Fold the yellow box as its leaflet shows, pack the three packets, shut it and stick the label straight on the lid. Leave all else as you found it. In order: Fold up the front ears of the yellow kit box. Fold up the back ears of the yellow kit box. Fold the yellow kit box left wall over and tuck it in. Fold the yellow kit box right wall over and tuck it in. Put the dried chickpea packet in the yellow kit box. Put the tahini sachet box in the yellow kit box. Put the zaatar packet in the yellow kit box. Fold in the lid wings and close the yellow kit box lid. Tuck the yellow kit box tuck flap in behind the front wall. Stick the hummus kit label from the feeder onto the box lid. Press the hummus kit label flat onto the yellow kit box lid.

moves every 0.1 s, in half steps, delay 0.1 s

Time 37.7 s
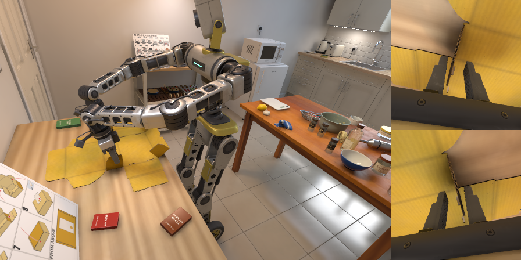C532 R409644461521596517453495588027e429578516 L434644411526596507456505590027e491579399

hold
hold
hold
hold
R503500503494500516500 L504500500493500514500
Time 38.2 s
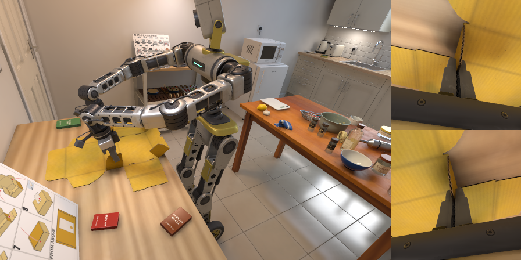C532 R409644461521596516454495589002e429578516 L434644412526596507456505589002e491579400

R509498505488498529500 L510498502486500528500e545494442
R512498508485498532500 L512498504483502531500
R512500508485498530500 L512500504483502531500
R512502508485498532500e491494556 L513500505483500531500
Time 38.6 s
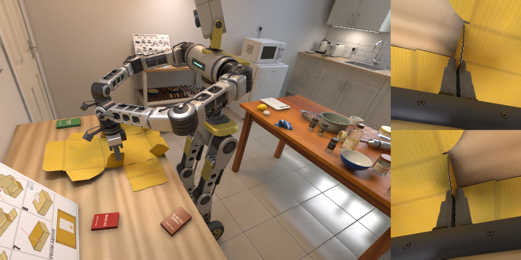C532 R411642462502600507456495589002e426578526 L436643413507600498455505589002e498578390

R512504508485498532500e493494546 L515502505483500531500
R512506508485498532500 L515504505483502531500
R513506510485498532500 L513504505483502531500
R513508510485498530500 L513506505484500529500
